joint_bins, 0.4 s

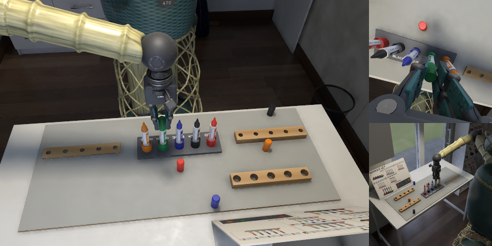R joints 110 45 66 120 97 75 -97, 630 -140 154, 0 0 -100, -20 -98 0, 19. Torso joints 661. Camera 1171 -267 781, -61 22 -76, 32 95 2

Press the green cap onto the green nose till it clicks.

132 128 130 128 132 131 127 0 128
